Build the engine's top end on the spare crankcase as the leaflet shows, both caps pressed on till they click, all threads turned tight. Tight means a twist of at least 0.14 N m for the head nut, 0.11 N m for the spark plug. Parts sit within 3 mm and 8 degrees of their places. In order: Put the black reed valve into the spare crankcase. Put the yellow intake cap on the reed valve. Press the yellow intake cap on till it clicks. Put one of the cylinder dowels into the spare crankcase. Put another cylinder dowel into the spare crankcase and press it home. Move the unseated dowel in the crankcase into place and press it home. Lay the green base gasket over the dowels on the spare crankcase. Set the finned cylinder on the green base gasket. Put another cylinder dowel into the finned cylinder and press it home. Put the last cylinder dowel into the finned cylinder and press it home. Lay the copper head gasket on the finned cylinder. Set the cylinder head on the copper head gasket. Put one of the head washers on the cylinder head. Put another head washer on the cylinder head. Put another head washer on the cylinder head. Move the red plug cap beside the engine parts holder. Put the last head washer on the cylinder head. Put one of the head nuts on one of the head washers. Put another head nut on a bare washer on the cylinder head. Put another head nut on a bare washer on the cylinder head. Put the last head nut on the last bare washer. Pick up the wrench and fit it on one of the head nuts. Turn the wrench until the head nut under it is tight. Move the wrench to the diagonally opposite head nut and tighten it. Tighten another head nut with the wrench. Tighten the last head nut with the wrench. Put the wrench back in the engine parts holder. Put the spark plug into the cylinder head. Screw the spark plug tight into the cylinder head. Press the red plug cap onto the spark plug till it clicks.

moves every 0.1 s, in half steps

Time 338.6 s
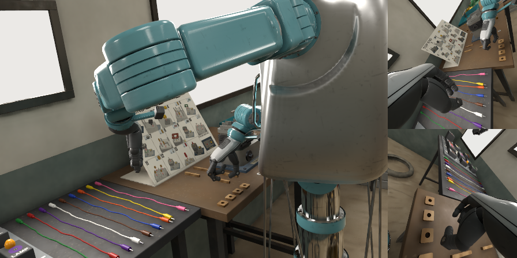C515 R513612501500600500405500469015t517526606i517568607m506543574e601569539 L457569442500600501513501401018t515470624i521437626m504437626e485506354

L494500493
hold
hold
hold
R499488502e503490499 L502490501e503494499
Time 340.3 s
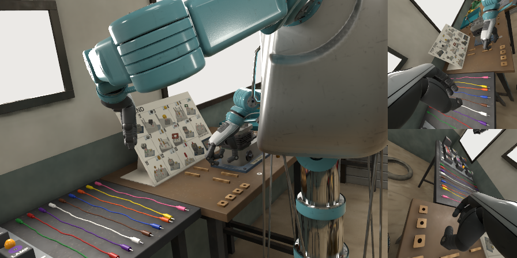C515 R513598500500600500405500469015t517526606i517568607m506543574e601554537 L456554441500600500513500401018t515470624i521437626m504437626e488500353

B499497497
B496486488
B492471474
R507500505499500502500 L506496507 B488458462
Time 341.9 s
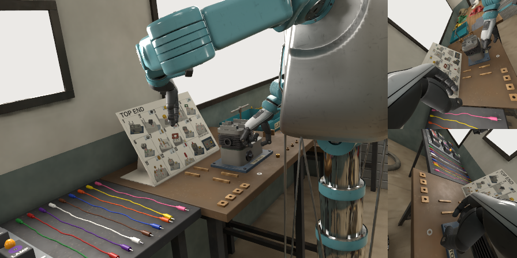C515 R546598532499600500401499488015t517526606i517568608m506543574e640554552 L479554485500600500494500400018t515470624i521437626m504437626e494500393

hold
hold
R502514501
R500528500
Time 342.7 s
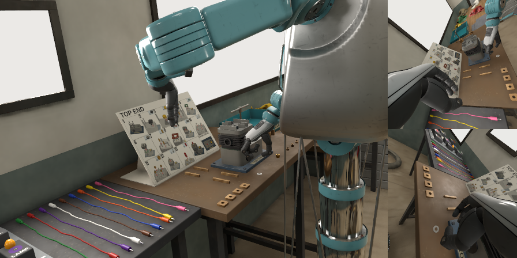C515 R546610532499600500401499488015t517526606i517568608m506543574e640555550 L479554485500600500494500400018t515470624i521437626m504437626e494500393

R501542498
R501530498
R500516500
hold
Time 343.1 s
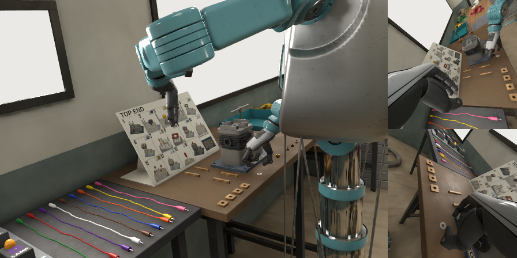C515 R546617532499600500401499488015t517526606i517568608m506543574e640555549 L479554485500600500494500400018t515470624i521437626m504437626e494500393

hold
hold
R501514498
R501530498
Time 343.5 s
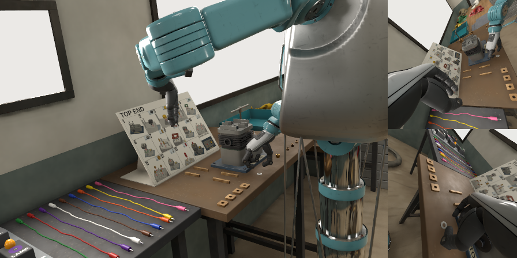C515 R546618532499600500401499488015t517526606i517568608m506543574e640555549 L479554485500600500494500400018t515470624i521437626m504437626e494500393

R501532498
R500524500
R500518500
R500516500
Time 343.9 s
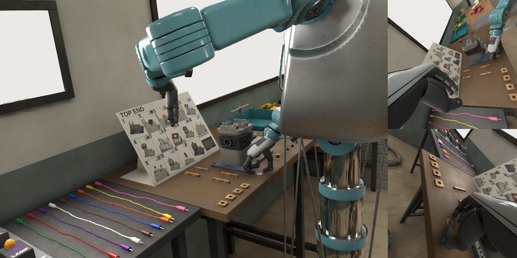C515 R546624532499600500401499488015t517526606i517568608m506543574e639556548 L479554485500600500494500400018t515470624i521437626m504437626e494500393

hold
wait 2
Rt500505500i500495500
Ri501490501
Ri500496500
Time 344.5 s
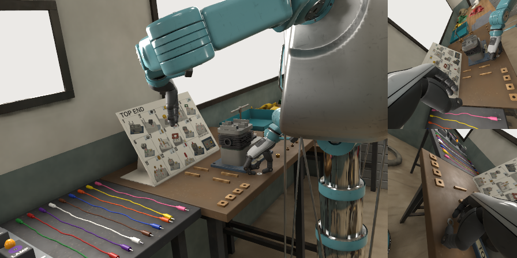C515 R546624532499600500401499488010t517529606i518564607m506543574e638556547 L479554485500600500494500400018t515470624i521437626m504437626e494500393

Ri500495500
Rt500501500i500497500
Rt500502500
Rt500503500
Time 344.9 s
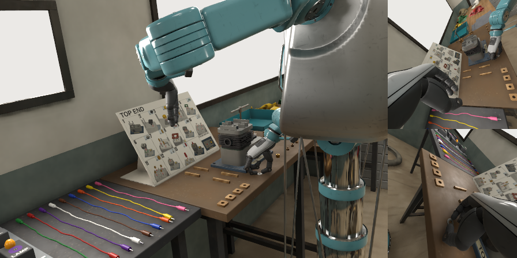C515 R546624532499600500401499488005t517532606i518559608m506543574e638556547 L479554485500600500494500400018t515470624i521437626m504437626e494500393

Ri500500501
Rt500501499i500498499m500500499
Rt501502498i501496498m500500497
hold
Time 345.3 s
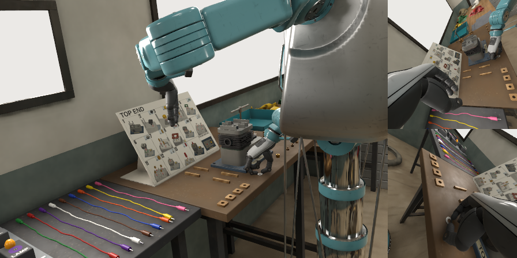C515 R546624532499600500401499488003t518533606i518559607m506543572e638556547 L479554485500600500494500400018t515470624i521437626m504437626e494500393

R500502500t501503499m500500497
Rm500500497
Rt500502500i500499500m500500497
Rm500500497
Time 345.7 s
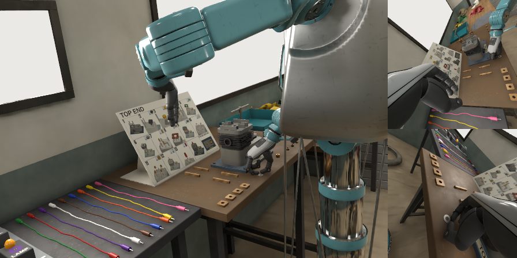C515 R546624532499600500401499488000t518536605i519555606m506543568e638556547 L479554485500600500494500400018t515470624i521437626m504437626e494500393

Rm500500497
R500492500t500501500
R500484500t499498501i499503502m500501499
R500478500t499499501m500499505
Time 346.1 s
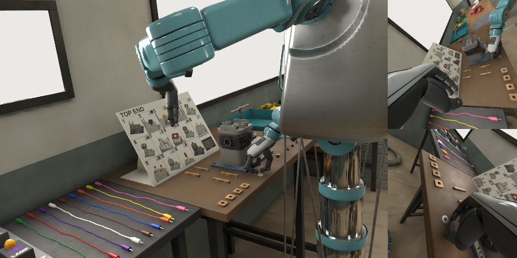C515 R546622532499600500401499488000t518535605i519557607m506544566e639556548 L479554485500600500494500400018t515470624i521437626m504437626e494500393

R500474500
R500480500t500500501
Rm500500502
Rm500500502
R500500500t500499500i500501500
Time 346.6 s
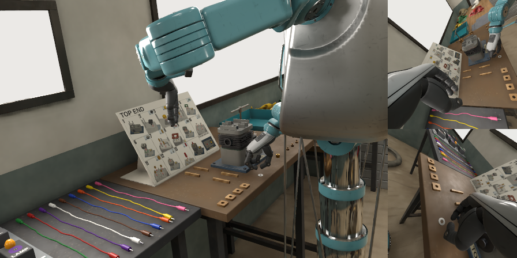C515 R546619532499600500401499488000t517535607i518558608m506542572e639555548 L479554485500600500494500400018t515470624i521437626m504437626e494500393

R501492494t500494500i499507500m500501502
R502480486t500490501i499510500
R501482483
R499494487t500495500m500501501
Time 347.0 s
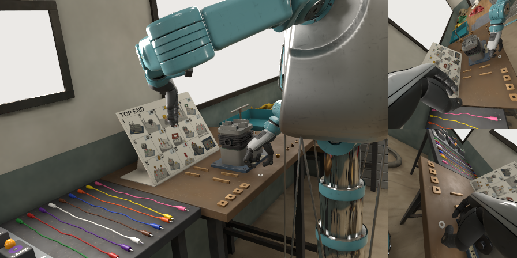C515 R546616529499600500401499488013t517527607i517567608m506543573e640556547 L479554485500600500494500400018t515470624i521437626m504437626e494500393

R501502492
hold
hold
R500516500
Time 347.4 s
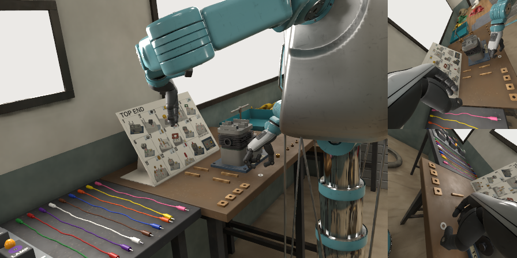C515 R546616528499600500401499488016t517525607i517569608m506544574e640556546 L479554485500600500494500400018t515470624i521437626m504437626e494500393

R500530500
R500532500
R500526500
R500520500
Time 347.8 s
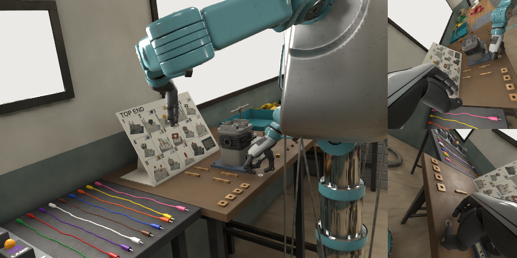C515 R546622528499600500401499488016t517525607i517569608m506544574e639556545 L479554485500600500494500400018t515470624i521437626m504437626e494500393

R500514500
R500508500
hold
hold
R500502500t500505500i500495500
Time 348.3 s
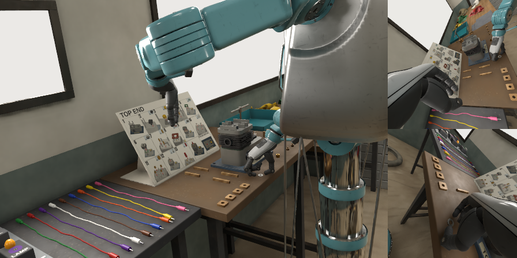C515 R546624528499600500401499488016t517525607i517568607m506544574e639556545 L479554485500600500494500400018t515470624i521437626m504437626e494500393

hold
hold
Ri500495500
Rt500502500
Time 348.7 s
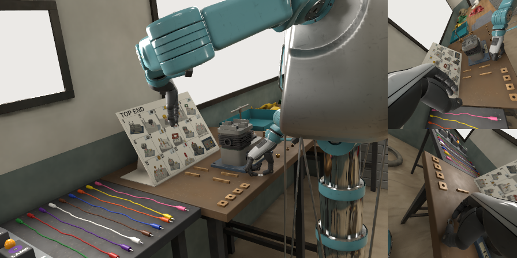C515 R546624528499600500401499488008t517530606i518562607m506544574e639556545 L479554485500600500494500400018t515470624i521437626m504437626e494500393

Rt500502500i500496500
Rt500503500
Rt500503500
Ri500500501
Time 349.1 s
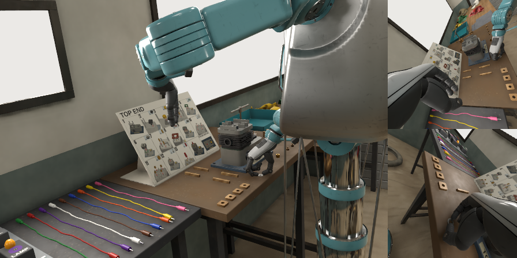C515 R546624528499600500401499488004t517533607i518560608m506544574e639556545 L479554485500600500494500400018t515470624i521437626m504437626e494500393

Rt500500499i500498499m500500499
Rt501502498i501496498m500500497
hold
Rm500500497
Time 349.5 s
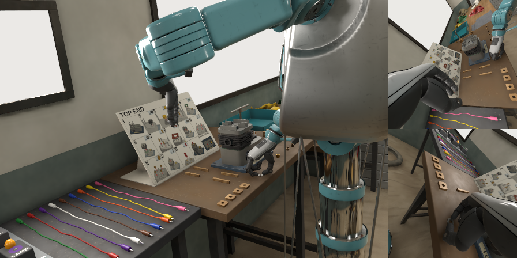C515 R546624528499600500401499488004t518532606i518560607m506544572e639556545 L479554485500600500494500400018t515470624i521437626m504437626e494500393

Rt500503499m500500497
Rm500500497
Rm500500497
hold
R500498500m500500497
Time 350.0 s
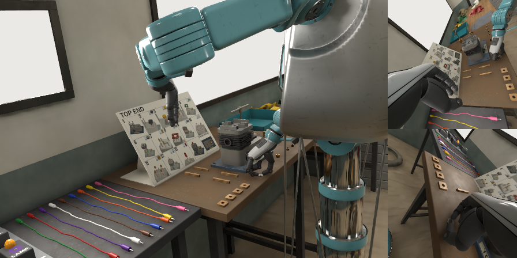C515 R546624528499600500401499488004t518533606i518560607m506544567e639556545 L479554485500600500494500400018t515470624i521437626m504437626e494500393

R500494500
R500486500
R500478500
R500470500
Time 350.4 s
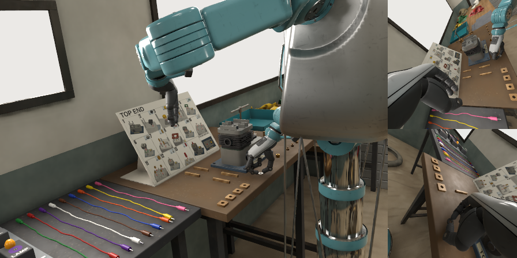C515 R546621528499600500401499488004t518532607i518560607m507544565e639556545 L479554485500600500494500400018t515470624i521437626m504437626e494500393

R500454500
R500436500
R500416500
R500402500
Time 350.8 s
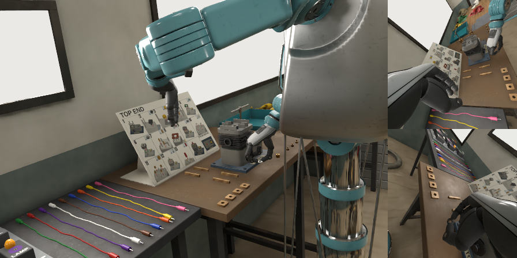C515 R546608528499600500401499488004t518532607i518560607m507544565e641555547 L479554485500600500494500400018t515470624i521437626m504437626e494500393

R499394502
R497392501
R497396503
R497404507
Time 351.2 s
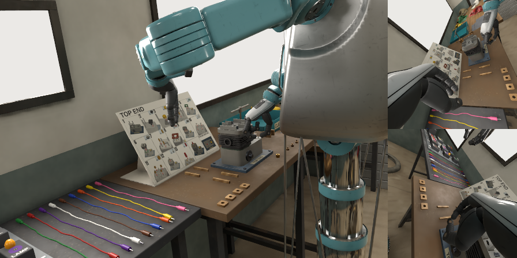C515 R546586529499600500401499488004t518532607i518560607m507544565e638555550 L479554485500600500494500400018t515470624i521437626m504437626e494500393

R491424520498506499500
R487448534498514499500
R482468545500524500500
R478482554501532498500
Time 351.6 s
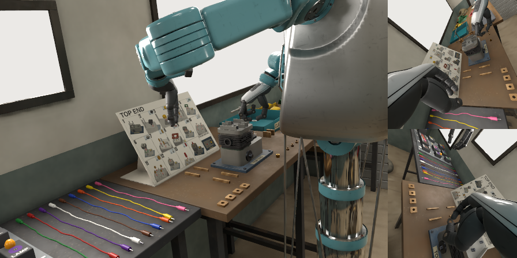C515 R544574535499600500400499498004t518532607i518560607m507544565e632555552 L479554485500600500494500400018t515470624i521437626m504437626e494500393

R475494561501536498500
R473500567500536500500
R473500571500536500500
R473500571502536501500
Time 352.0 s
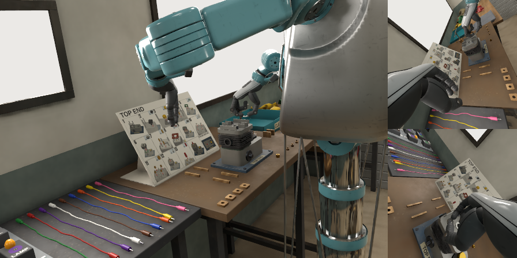C515 R539573547500600499402500520004t518532607i518560607m507544565e627555552 L479554485500600500494500400018t515470624i521437626m504437626e494500393

R473500571502536501500
R474502569502536501500
R475502567500536500500
R474506563500536500500e469492515
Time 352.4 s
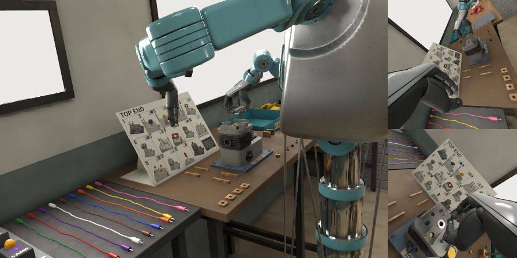C515 R534573562500600500411500545004t518532607i518560607m507544565e621555552 L479554485500600500494500400018t515470624i521437626m504437626e494500393

R479520552502530501500e482488527
R485534539503520499500
R492540523500510500500
R498536510
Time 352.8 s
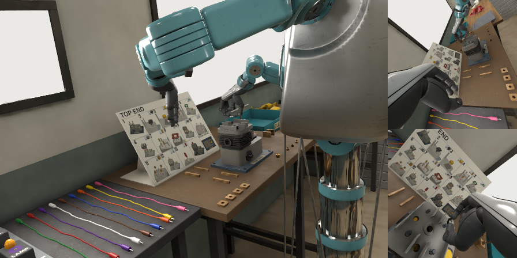C515 R530579572500600500421500561004t518532607i518560607m507544565e618553555 L479554485500600500494500400018t515470624i521437626m504437626e494500393

R501522503
hold
hold
hold
R500500500499500497500
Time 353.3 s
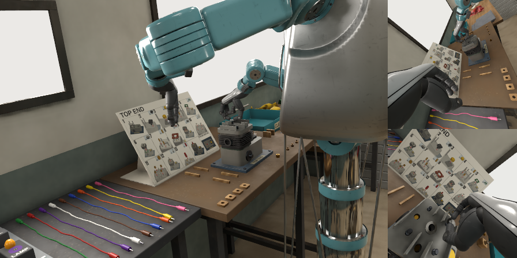C515 R530582572500600500421500561004t518532607i518560607m507544565e619554554 L479554485500600500494500400018t515470624i521437626m504437626e494500393

R500502500498500495500
R500502500498500495500
hold
hold
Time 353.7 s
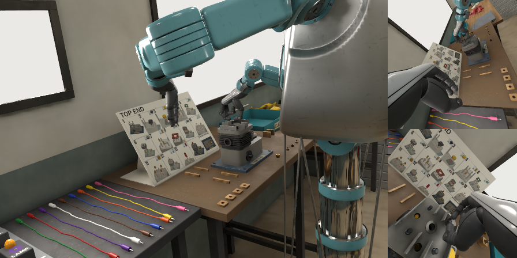C515 R530582572503600499421503562004t518532607i518560607m507544565e618553555 L479554485500600500494500400018t515470624i521437626m504437626e494500393

R500502500
R501504503
R502508501
R500508500
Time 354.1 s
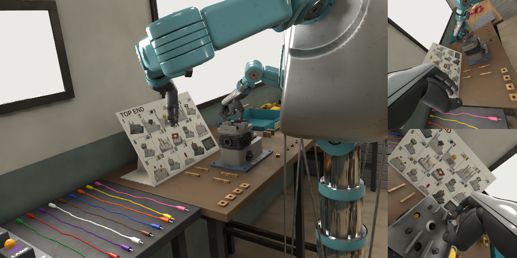C515 R530583573503600499421503561004t518532607i518560607m507544565e618553555 L479554485500600500494500400018t515470624i521437626m504437626e494500393

R500506500
hold
hold
hold
R500506500
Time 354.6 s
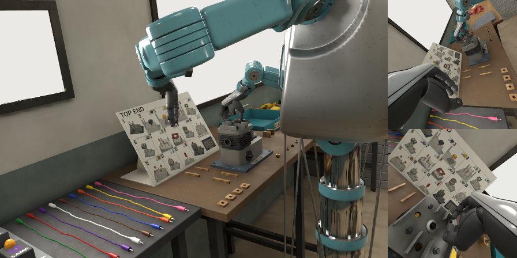C515 R530584573503600499421503561004t518532607i518560607m507544565e619554555 L479554485500600500494500400018t515470624i521437626m504437626e494500393

R500510500
R500508500
hold
hold
Ri500497499m500501499
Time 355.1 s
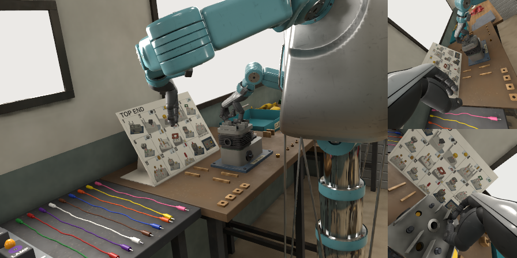C515 R530585573503600499421503561004t518532607i518560607m507544565e619554554 L479554485500600500494500400018t515470624i521437626m504437626e494500393

Rt500501500i500499500m500500499
Rt500499500i500501500m500499500
Rt500498500i500502500m500499501
Rt500497500i500503500
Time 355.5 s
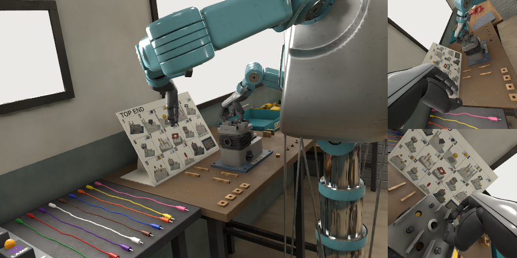C515 R530585573503600499421503561005t518532607i518560607m507543565e619554554 L479554485500600500494500400018t515470624i521437626m504437626e494500393

Rt500497500i500504500m500500504
Ri499503500m500500506
Ri499502500m500500506
Rm500500505
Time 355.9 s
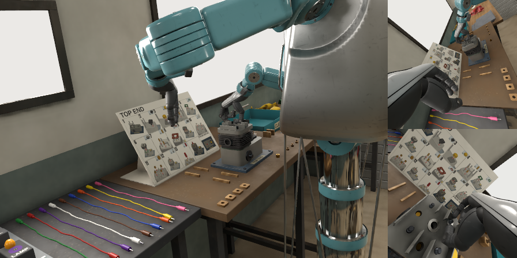C515 R530585573503600499421503561010t518529607i518564608m507543571e619554554 L479554485500600500494500400018t515470624i521437626m504437626e494500393

Ri500501500
hold
hold
R500484500m500501501
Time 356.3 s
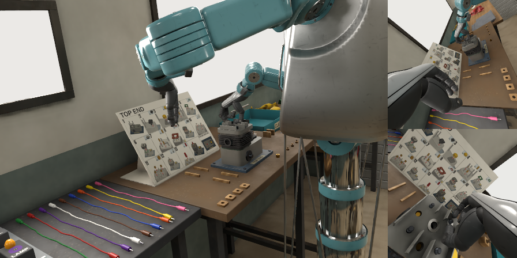C515 R530585573503600499421503561010t518529607i518565608m507543573e619554554 L479554485500600500494500400018t515470624i521437626m504437626e494500393

R500466500
R502466505500502500500
R508478512500504500500t500497500i500503500
R518494530500508500500
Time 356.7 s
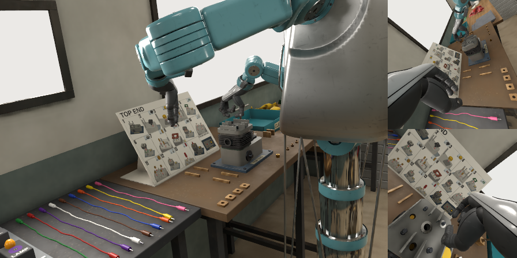C515 R531579574502600499422503563013t518527607i518567608m507544574e618553555 L479554485500600500494500400018t515470624i521437626m504437626e494500393

R529508548500512500500
R540520568500518500500t499499500
R548524580502520501500
R553526589502522501500
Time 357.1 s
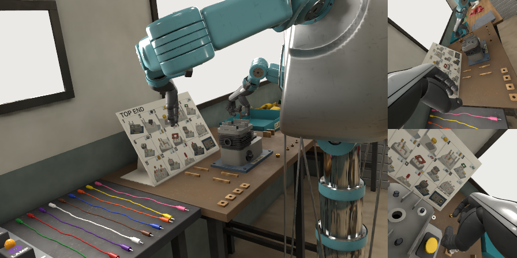C515 R540583589502600499431502572015t517526607i518568608m507544574e624553558 L479554485500600500494500400018t515470624i521437626m504437626e494500393

R554526591502524501500
R554526591502524501500e536490522
R554526590502524501500
R554528590501524503500
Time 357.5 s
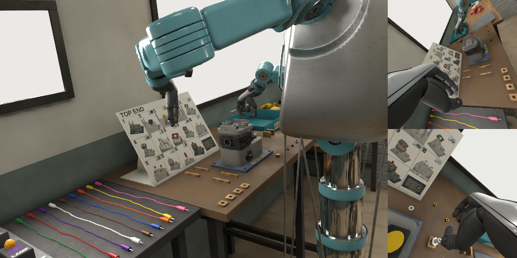C515 R551589608501600499445501583015t517526607i518568608m507544574e632551563 L479554485500600500494500400018t515470624i521437626m504437626e494500393

R553528589501524503500
R551530588502524501500
R549538583502524501500
R539556565502518501500
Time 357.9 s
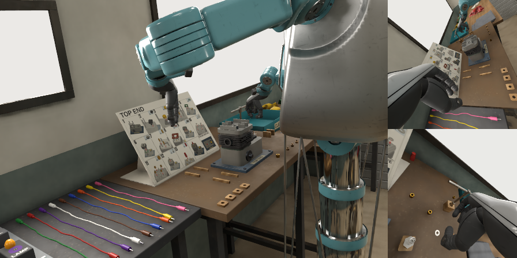C515 R561595624500600499458501591015t517526607i518568608m507544574e634549565 L479554485500600500494500400018t515470624i521437626m504437626e494500393

R526574544502510501500
R513582521
R504582506
R501566498
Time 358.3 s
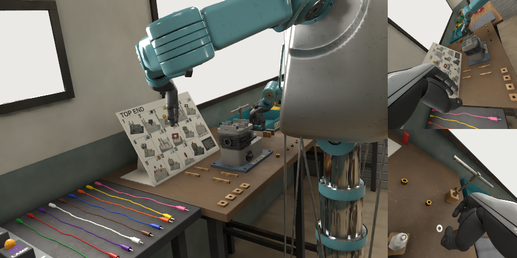C515 R564613630500600500462500593015t517526607i518568608m507544574e632550565 L479554485500600500494500400018t515470624i521437626m504437626e494500393

R501544498
R498522499
hold
hold
hold
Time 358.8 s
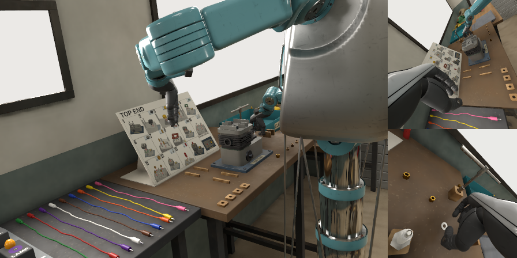C515 R564617630500600500462500592015t517526607i518568608m507544574e629550564 L479554485500600500494500400018t515470624i521437626m504437626e494500393

R501516498
R501530498
R498532499
R498524499
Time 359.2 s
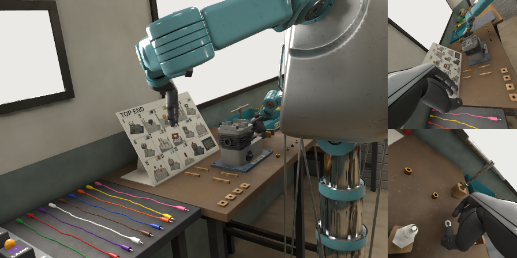C515 R564622630500600500462500593015t517526607i518568608m507544574e627550563 L479554485500600500494500400018t515470624i521437626m504437626e494500393

R500518500
R500514500
R500508500
hold
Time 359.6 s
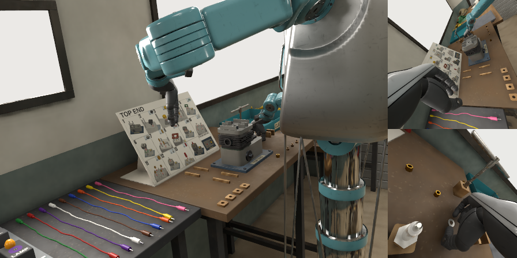C515 R564624630500600500462499593015t517526606i518568607m507544574e626550563 L479554485500600500494500400018t515470624i521437626m504437626e494500393

Ri499501501
Rt501499500
hold
Rt501505500i500496501
Rt501508501
R503504499t500509500i500496500
R503504497t500502500i500495500
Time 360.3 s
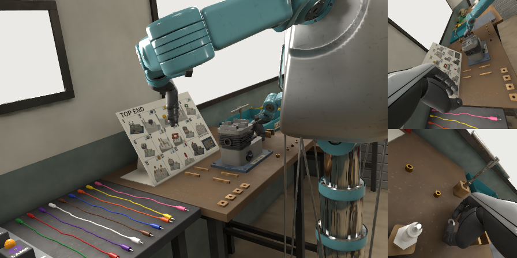C515 R564624630499600500462499592006t517533606i518564607m507544574e626550563 L479554485500600500494500400018t515470624i521437626m504437626e494500393

hold
Rt500499500i500496500
Rt500501500
Rt500503500
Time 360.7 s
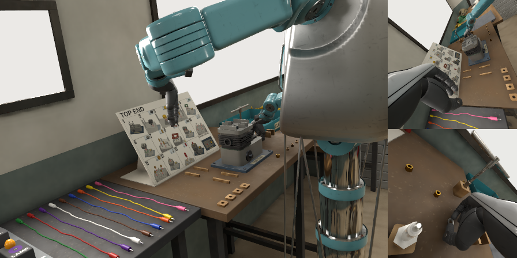C515 R564624630499600500462499593005t517532606i518560607m507544574e626550563 L479554485500600500494500400018t515470624i521437626m504437626e494500393

Rt500500499i500498500m500500499
Rt501502499i501496499m500500497
hold
Rt500503499m500500497
